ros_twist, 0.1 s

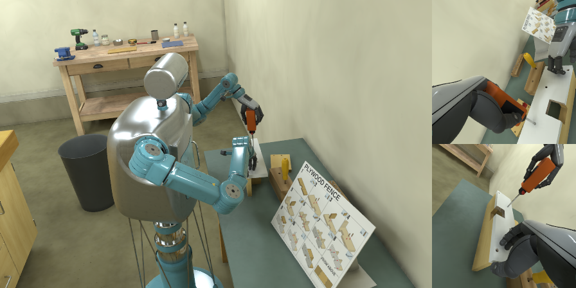R 356 164 132, 1 2 -100, 26 97 2, 40, tips 15 19 124, 21 74 125, 4 74 125. L 360 393 265, 5 0 -100, -95 30 -5, 33, tips 27 -21 123, 21 -72 125, 4 -67 124. Base. Camera 489 -1272 1055, -16 87 -47, 99 14 -8

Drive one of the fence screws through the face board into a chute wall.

right_twist: {linear: {x: 0.000, y: 0.000, z: 0.000}, angular: {x: 0.00, y: 0.00, z: 0.00}}
right_gripper: {position: 0.040}
right_thumb: {thumb_x: 0.000, thumb_y: 0.000, thumb_z: 0.000}
right_index: {index_x: 0.000, index_y: 0.000, index_z: 0.000}
right_middle: {middle_x: 0.000, middle_y: 0.000, middle_z: 0.000}
left_twist: {linear: {x: 0.000, y: 0.000, z: 0.000}, angular: {x: 0.00, y: 0.00, z: 0.00}}
left_gripper: {position: 0.018}
left_thumb: {thumb_x: 0.000, thumb_y: 0.000, thumb_z: 0.000}
left_index: {index_x: 0.000, index_y: 0.000, index_z: 0.000}
left_middle: {middle_x: 0.000, middle_y: 0.000, middle_z: 0.000}
cmd_vel: {linear: {x: 0.000, y: 0.000}, angular: {z: 0.00}}
